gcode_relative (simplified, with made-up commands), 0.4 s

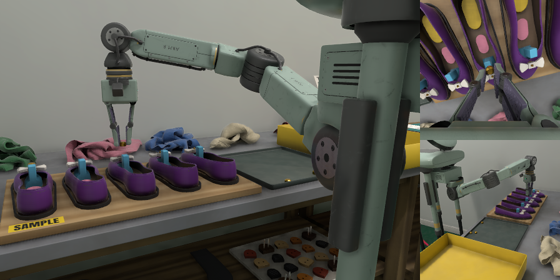R 712 270 955, -1 -1 -100, 31 95 -1, 15. Base. Camera -140 474 1131, 86 -46 -21, -47 -88 1

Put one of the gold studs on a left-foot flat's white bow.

G91 G1 X27.4 Y79.0 Z-0.9 A0.0 B0.0 C0.0 S9.8
